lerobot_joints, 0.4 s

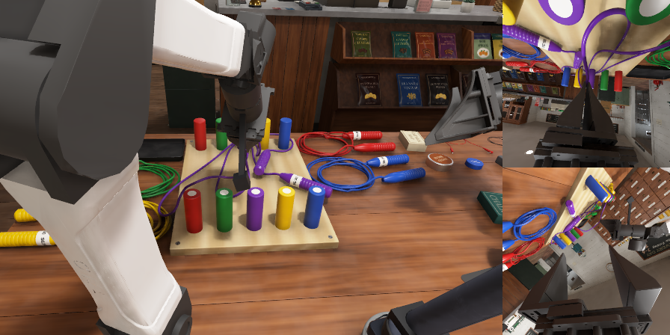R joints -24 -22 127 74 20 -54, 257 -227 159, 39 85 -35, -66 52 54, 75. L joints 36 -9 118 27 98 6, 369 102 117, 63 -29 -72, 43 90 2, 3. Camera -141 251 416, 80 -25 -54, -28 -96 4
{"right_j1.pos": -24.3, "right_j2.pos": -21.7, "right_j3.pos": 127.1, "right_j4.pos": 74.4, "right_j5.pos": 20.3, "right_j6.pos": -54.4, "right_grip.pos": 100, "left_j1.pos": 35.5, "left_j2.pos": -8.7, "left_j3.pos": 118.0, "left_j4.pos": 27.1, "left_j5.pos": 97.8, "left_j6.pos": 6.3, "left_grip.pos": 5}

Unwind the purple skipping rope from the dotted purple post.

{"right_j1.pos": -24.3, "right_j2.pos": -21.7, "right_j3.pos": 127.1, "right_j4.pos": 74.4, "right_j5.pos": 20.3, "right_j6.pos": -54.4, "right_grip.pos": 100, "left_j1.pos": 19.1, "left_j2.pos": -7.3, "left_j3.pos": 119.8, "left_j4.pos": 22.7, "left_j5.pos": 79.3, "left_j6.pos": -12.8, "left_grip.pos": 0}
